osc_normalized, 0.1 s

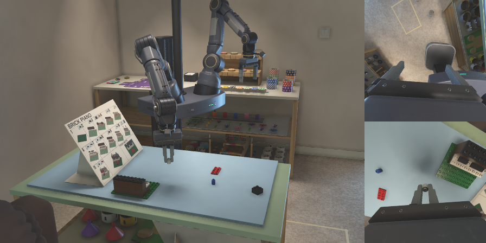R 488 -492 126, 0 1 -100, -53 -85 0, 14. L 272 264 317, 0 0 -100, 0 -100 0, 110. Base. Camera 1549 -1301 719, -73 61 -31, 65 76 -3

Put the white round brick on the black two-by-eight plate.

[-0.001, -0.165, 0.028, -0.005, -0.002, -0.128, 0.88, 0.000, 0.000, 0.000, 0.000, 0.000, 0.000, -1.00, 0.000, 0.000, 0.000]
